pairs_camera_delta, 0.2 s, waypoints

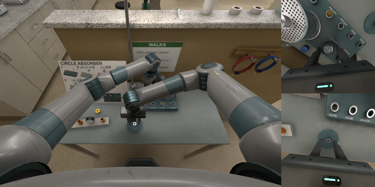R -38 178 733, 0 57 82, 100 0 0, 44. L 64 -23 844, 1 57 82, -66 62 -43, 66. Base. Head 0 55. Camera 750, 0 -57 -82

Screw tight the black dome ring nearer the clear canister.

R: position x=+0 y=+0 z=+0 rotation rx=+0.0 ry=+0.0 rz=+0.1 | L: position x=+0 y=+0 z=+0 rotation rx=+0.0 ry=-11.1 rz=-15.5 grip=-8 | base forward=+0 left=+0 turn_left=+0.0
